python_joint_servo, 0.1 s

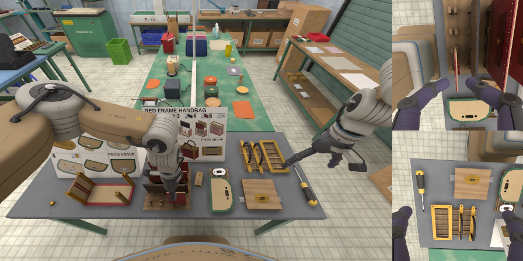R joints 122 54 -127 120 -72 10 62, 332 -363 302, 0 0 -100, 0 100 0, 126, tips 0 -74 146, 0 74 147. L joints 85 2 -110 99 -71 -8 6, 306 77 170, 0 0 -100, 100 0 0, 22, tips 0 20 146, 0 -19 147. Torso joints 665. Base. Head 0 48. Camera 95 -3 733, 67 0 -74, 0 -100 0
right.servo_j([2.124, 0.938, -2.215, 2.087, -1.255, 0.179, 1.074])
right.gripper.move(0.126)
right.move_thumb(0.000, -0.074, 0.146)
right.move_index(0.000, 0.074, 0.147)
left.servo_j([1.490, 0.038, -1.920, 1.721, -1.236, -0.138, 0.106])
left.gripper.move(0.022)
left.move_thumb(0.000, 0.020, 0.146)
left.move_index(0.000, -0.019, 0.147)
torso.move(0.665)
base.move(0.000, 0.000, 0.000)
head.move(-0.001, 0.837)

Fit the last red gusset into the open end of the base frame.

left.servo_j([1.491, 0.047, -1.921, 1.728, -1.235, -0.141, 0.103])
left.move_thumb(0.000, 0.019, 0.146)
